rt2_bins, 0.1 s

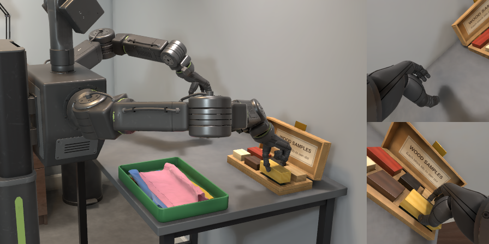R 579 -287 858, 5 0 -100, 100 -4 5, 19, tips 13 17 104, 13 61 105, 5 37 53, -9 36 47, -18 35 42. L 562 121 953, 0 0 -100, -100 5 0, 47, tips 13 -10 104, 18 -69 105, 3 -69 105, -11 -69 102, -24 -71 92. Base. Camera -332 -1399 1412, 46 84 -29, 88 -47 2

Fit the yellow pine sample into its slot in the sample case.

0 128 128 128 126 129 130 243 128 128 128 128 128 128 128 128 128 128 128 128 128 128 128 128 128 128 128 128 128 106 128 128 128 128 128 128 128 128 128 128 128 128 128 128 128 128 128 128
